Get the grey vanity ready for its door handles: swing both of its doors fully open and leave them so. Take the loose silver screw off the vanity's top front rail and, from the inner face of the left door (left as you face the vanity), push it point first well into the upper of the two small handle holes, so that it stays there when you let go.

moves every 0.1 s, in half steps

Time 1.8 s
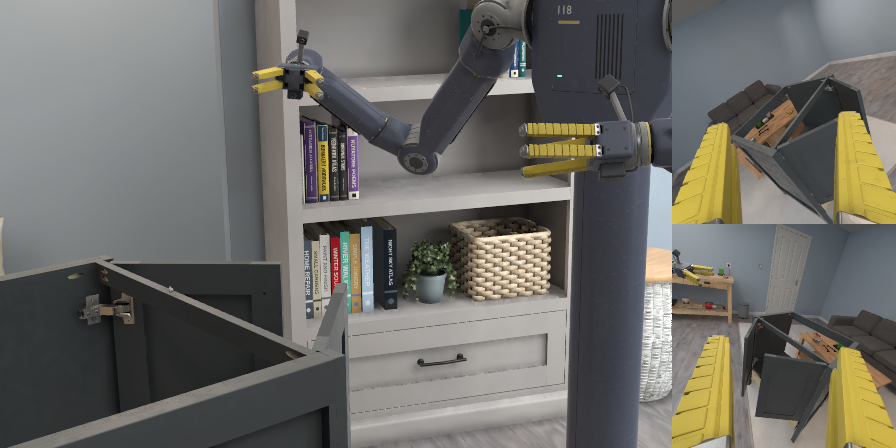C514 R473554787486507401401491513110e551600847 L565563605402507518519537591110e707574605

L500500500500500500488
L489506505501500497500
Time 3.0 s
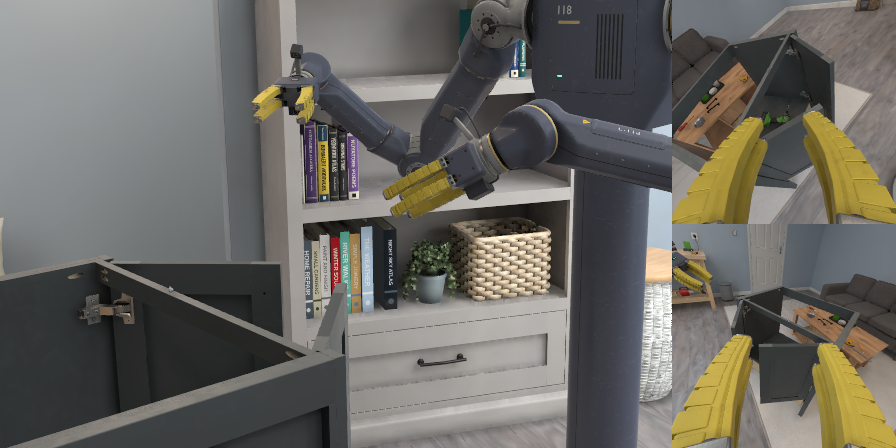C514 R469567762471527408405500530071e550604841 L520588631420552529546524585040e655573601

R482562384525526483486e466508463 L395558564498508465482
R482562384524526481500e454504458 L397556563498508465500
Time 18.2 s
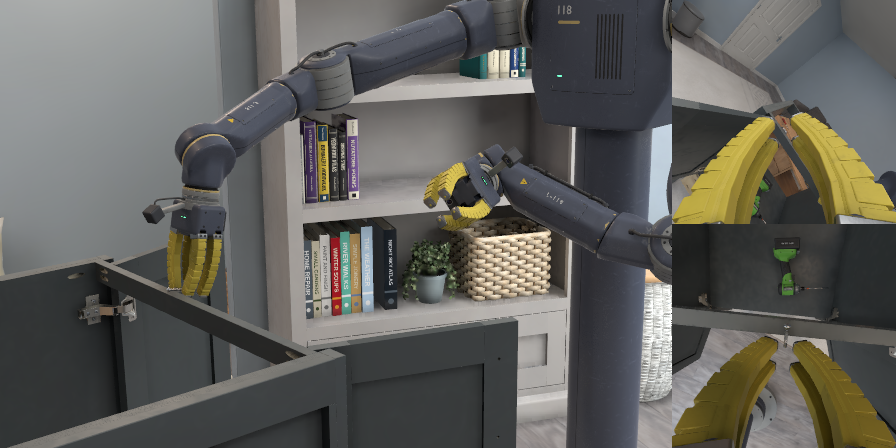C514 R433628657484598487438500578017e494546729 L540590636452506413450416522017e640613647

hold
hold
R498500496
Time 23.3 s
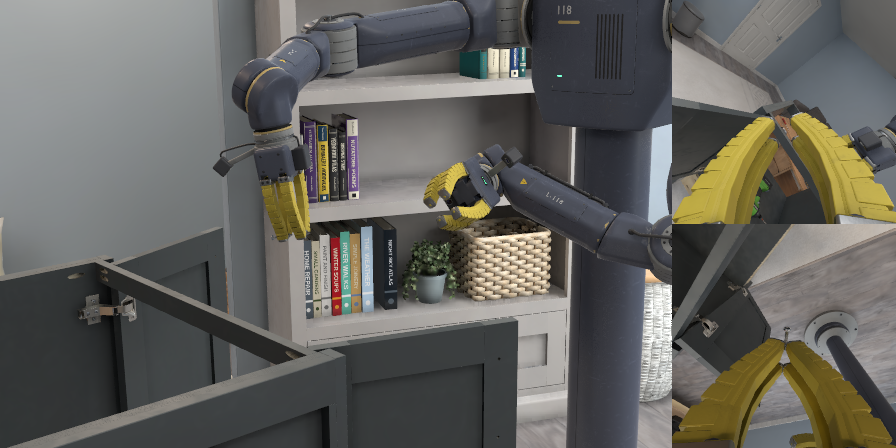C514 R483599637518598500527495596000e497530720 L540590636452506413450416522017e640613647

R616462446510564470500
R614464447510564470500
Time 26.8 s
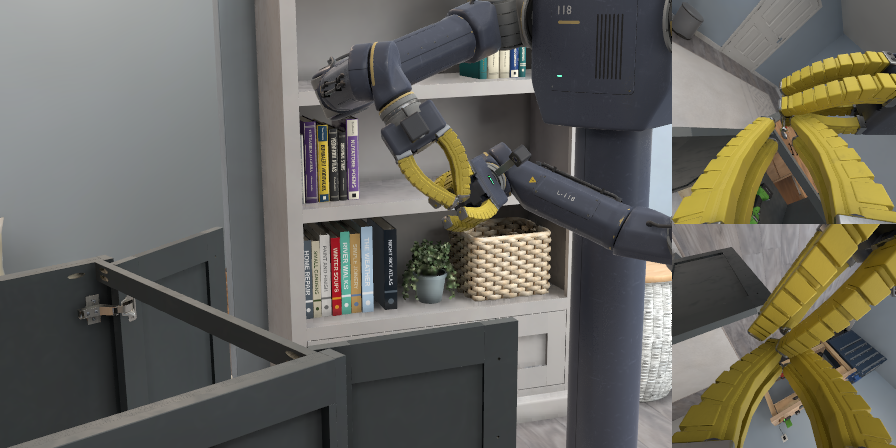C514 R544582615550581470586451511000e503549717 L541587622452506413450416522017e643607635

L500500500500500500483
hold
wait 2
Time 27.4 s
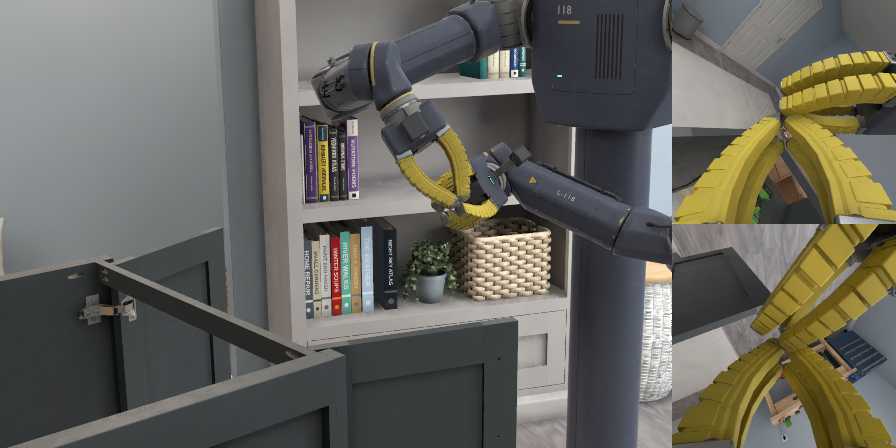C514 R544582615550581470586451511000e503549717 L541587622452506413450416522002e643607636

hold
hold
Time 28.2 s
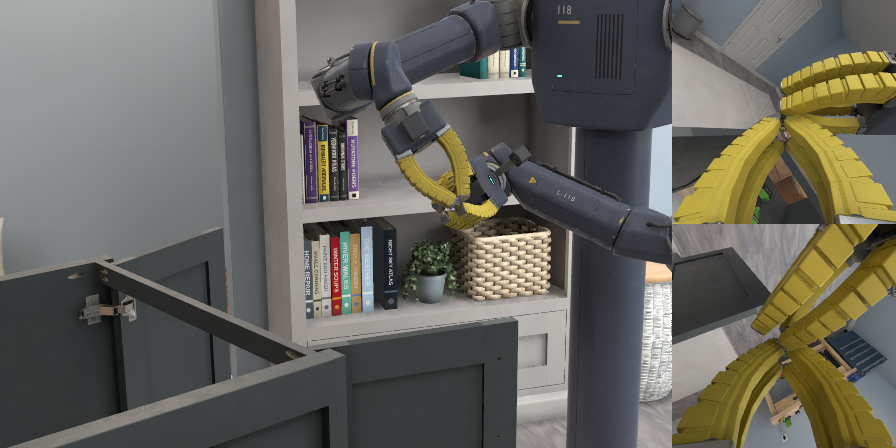C514 R544582615550581470586451511007e503549717 L541587622452506413450416522001e643607636

hold
hold
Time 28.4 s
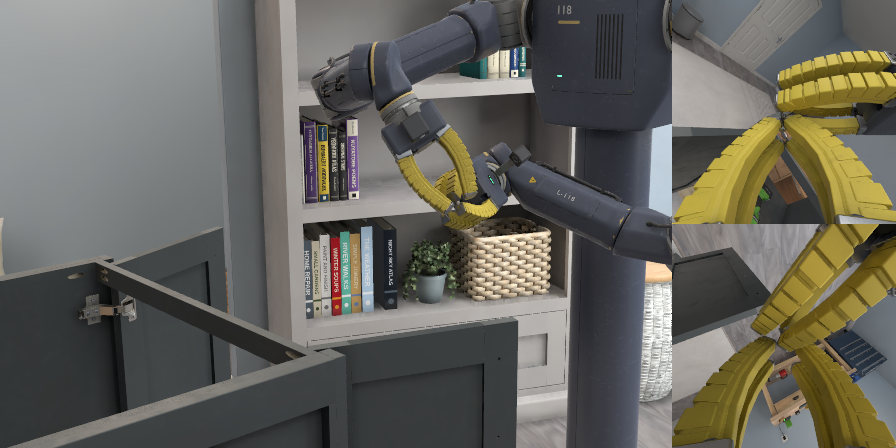C514 R544582615550581470586451511021e503549717 L541587622452506413450416522001e643607636

R499498494 L500502504
R500496487 L501504511
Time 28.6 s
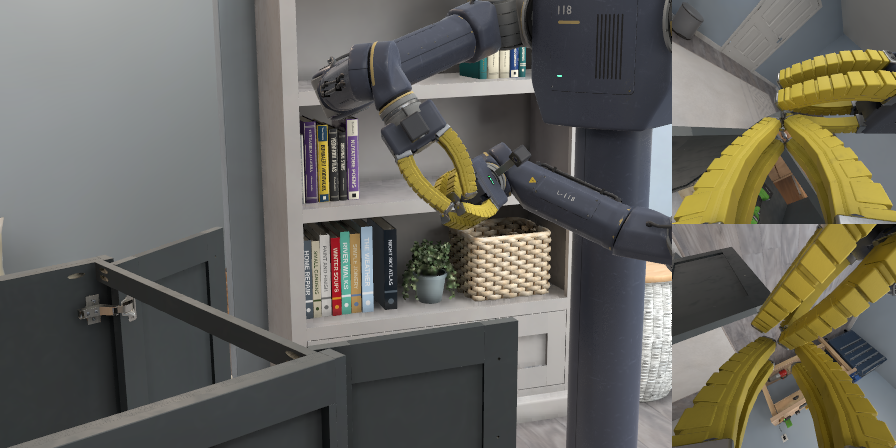C514 R544582614550581470586451511021e503549717 L541587623452506413450416522001e643607636

R509496478498498496500 L501520520504498498500e496510518
R522500473496498491500 L505544522506492495500e494520532
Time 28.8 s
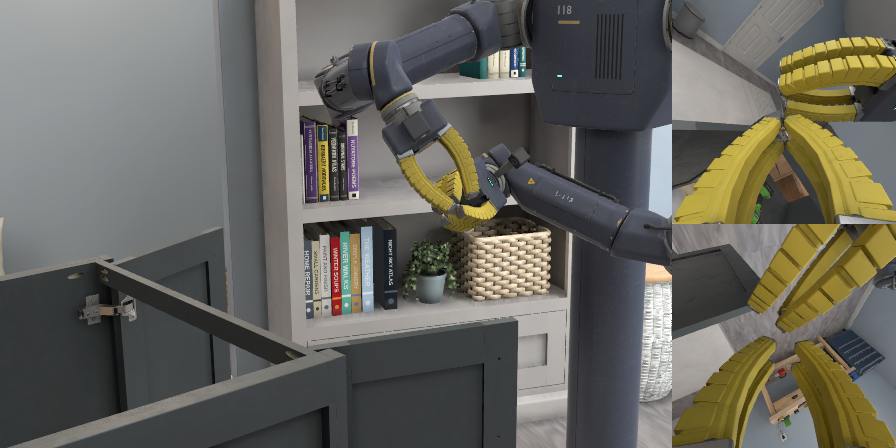C514 R545582612552580470585449512021e504549715 L541589625453508412449416520001e642608637

R532506475491496487500 L507576519513486491500e493528548
R533512486490496485500 L511606513520480486500e494532559
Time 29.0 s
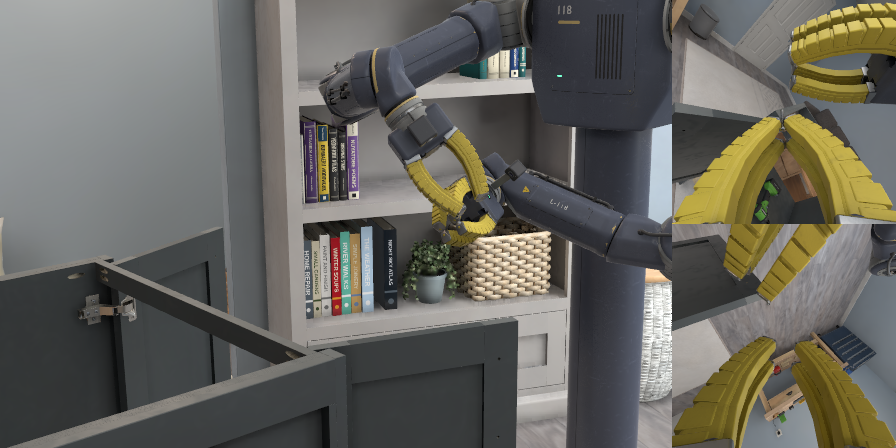C514 R548583609556576468582445515021e506551713 L542598627458514410445417513001e642611642

R525512496491498487500 L514626506523476484500e494530559
L515634504523476484500e492526555
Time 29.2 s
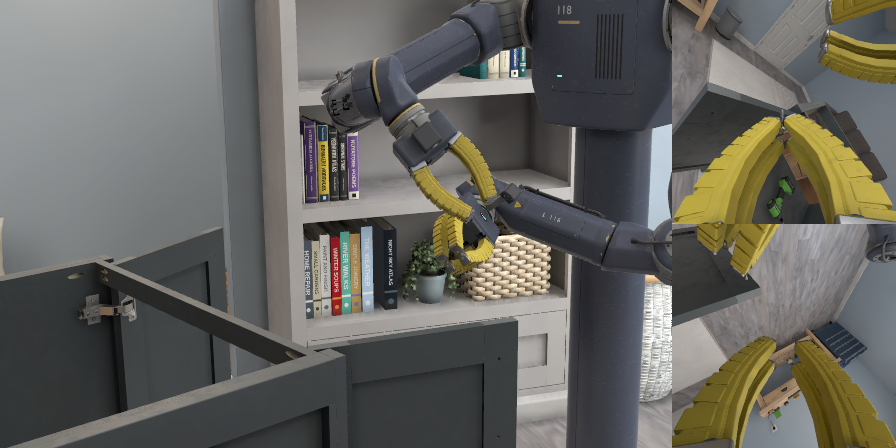C514 R551584609560573466580442517021e508555714 L543612627468524408440420501001e641614648

L514632502521478485500e489518546
L514628497521478485500e488512538
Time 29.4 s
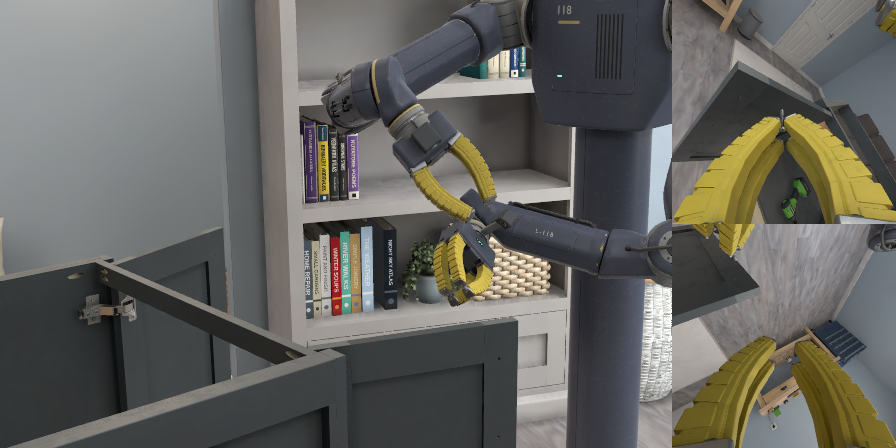C514 R551584609560573466580442517021e507556714 L545626627476532408436424490001e640616653

R502500499 L515610490519482488500e490506521
L516584479516488492500
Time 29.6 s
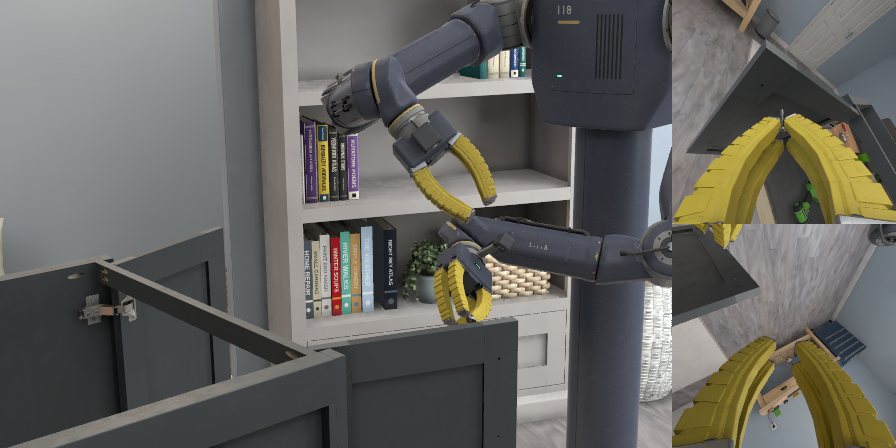C514 R551584609560573466580442517021e508556714 L546637626484538409434427482001e639617656

L518556464509494496500
L517532453
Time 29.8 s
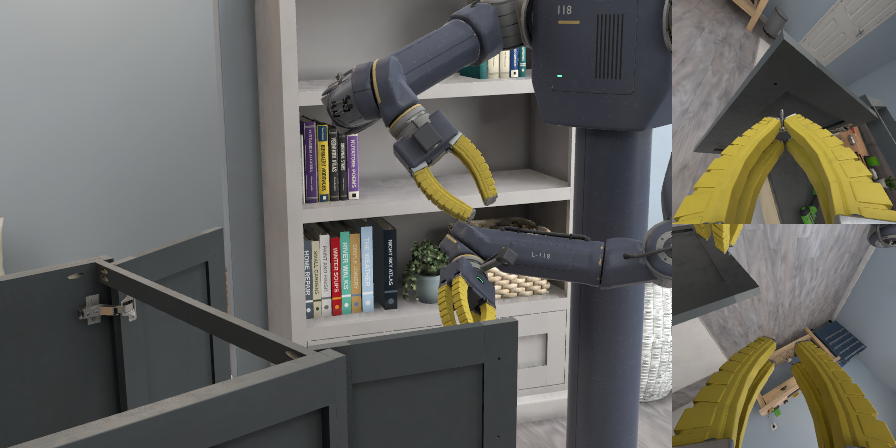C514 R551584609560573466580442517021e508556714 L548642622486540410433429479001e640617655

L514518457502500499500
L511510468
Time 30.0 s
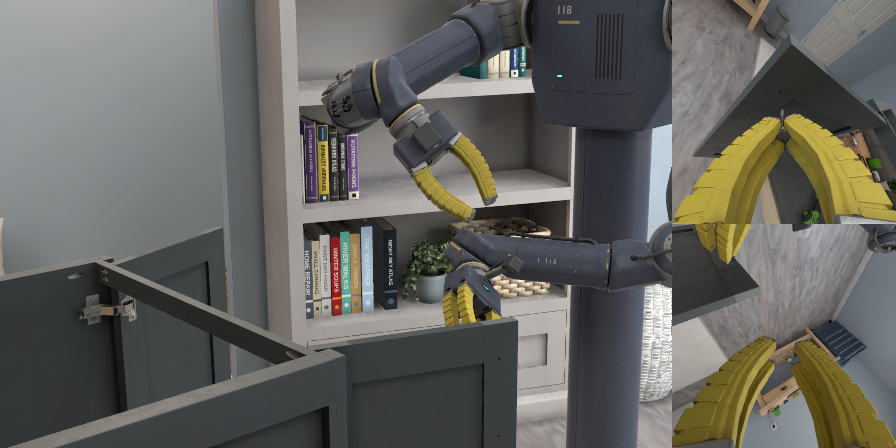C514 R551584609560573466580442517021e508556714 L550643617486541410433429478001e642616652

L506506481
hold
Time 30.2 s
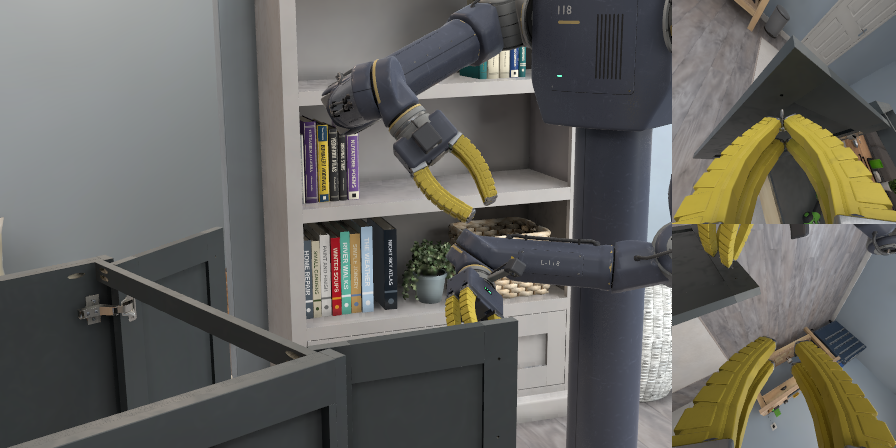C514 R551584609560573466580442517021e508556714 L550644616486541410433429478001e643616651

hold
hold
L501498493497496499500
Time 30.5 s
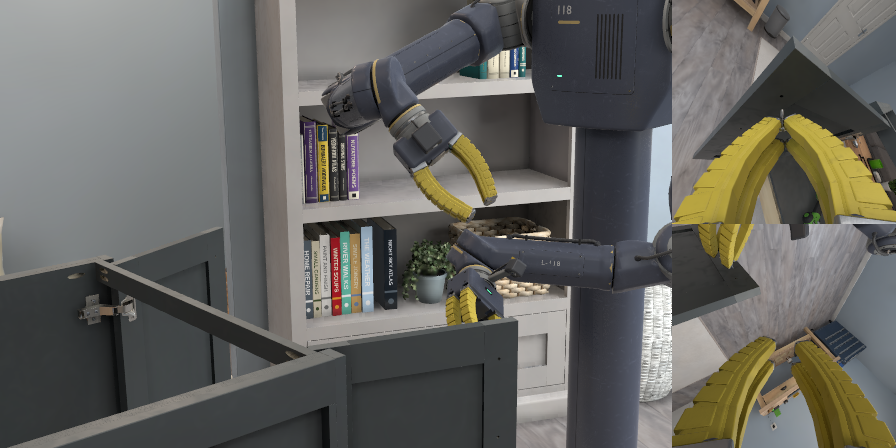C514 R551584609560573466580442517021e508556714 L550644616486541410433429478001e643616651

L504498485496492500500e488494495
L504498482
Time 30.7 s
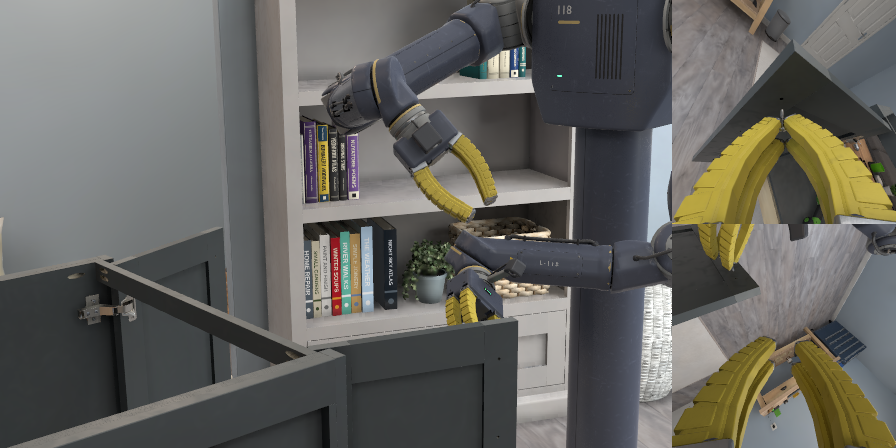C514 R551584609560573466580442517021e508556714 L550644614489540409433429478001e642616651

L504498485499498498500
L504500489
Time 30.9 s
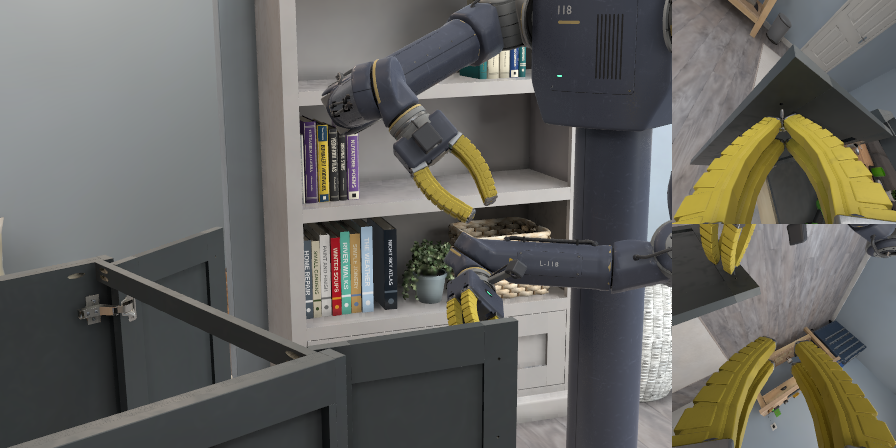C514 R551584609560573466580442517021e508556714 L551643613489539409433429477001e642615650

L503500492
L502500495
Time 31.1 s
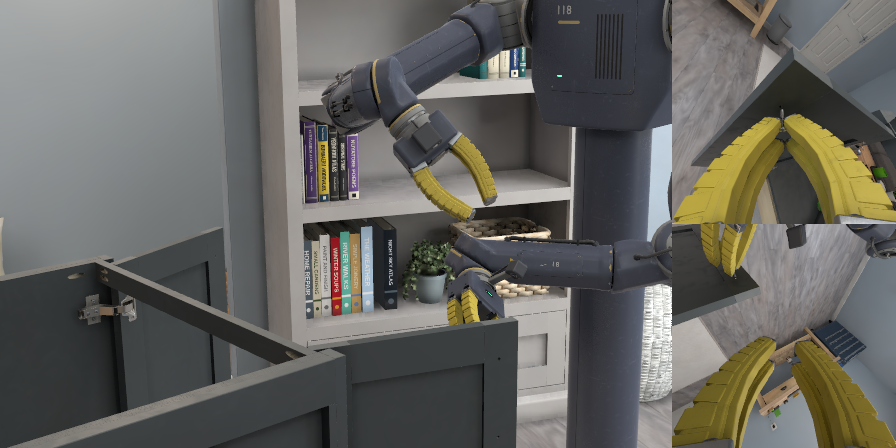C514 R551584609560573466580442517021e508556714 L551643612490539409433429477001e642615649

hold
hold
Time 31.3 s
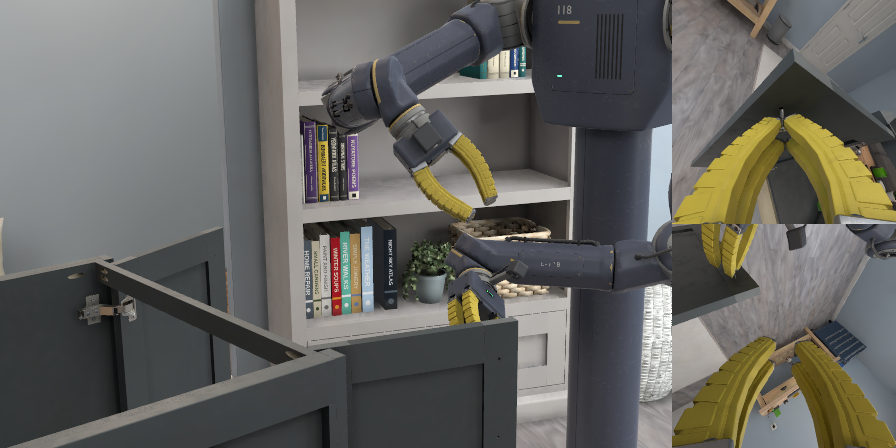C514 R551584609560573466580442517021e508556714 L551643611490539409433429477001e642615649

hold
L500502500
L502504499
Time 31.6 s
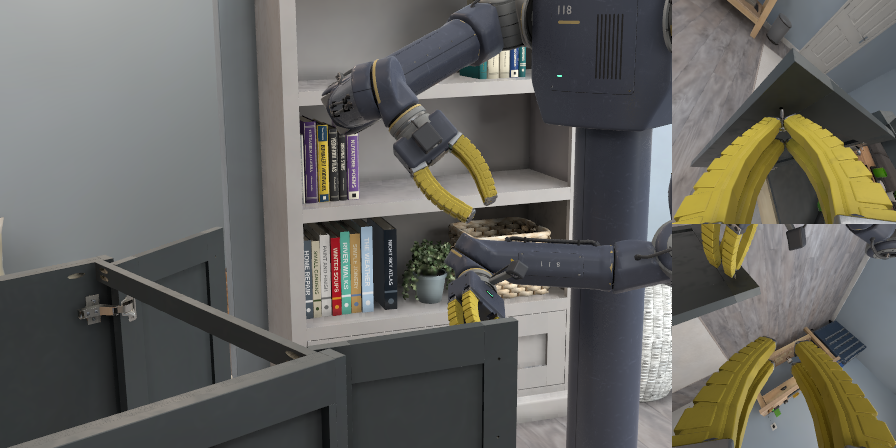C514 R551584609560573466580442517021e508556714 L551643611490539409433429477001e642615649

hold
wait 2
L499498498
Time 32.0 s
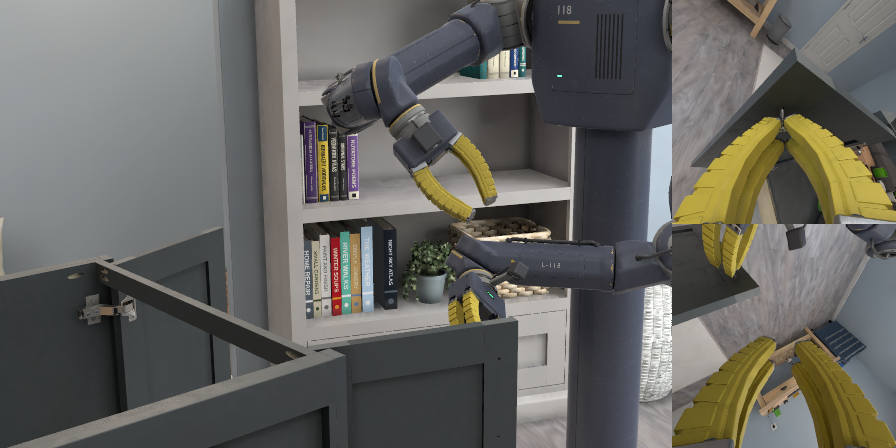C514 R551584609560573466580442517021e508556714 L551644611490539409433429477001e642615649

L500498496
hold
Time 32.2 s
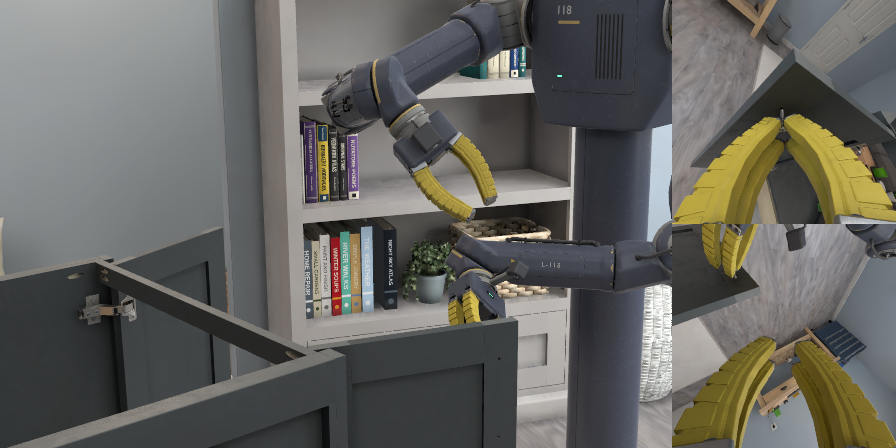C514 R551584609560573466580442517021e508556714 L551644611490539409433429477001e642615649

L503500496
L503500496
